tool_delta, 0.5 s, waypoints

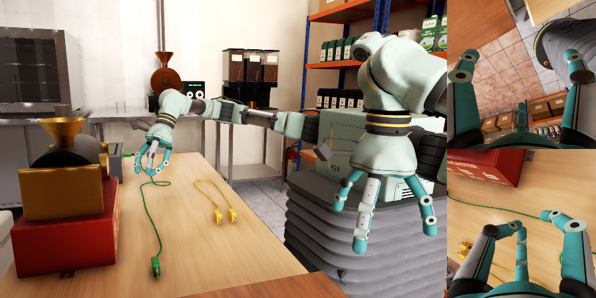R -223 270 883, -24 84 -49, -5 49 87, 23, tips 0 -7 146, 37 22 147, -7 5 146. L 246 222 451, 0 100 0, -36 0 93, 142, tips 0 82 147, 71 -41 147, -71 -41 147. Base. Camera 1209, 0 22 98, 100 -1 0

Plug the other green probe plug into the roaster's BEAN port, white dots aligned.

R406304591513470451498t500501500i500500500m502499499 L500499500 B500500500
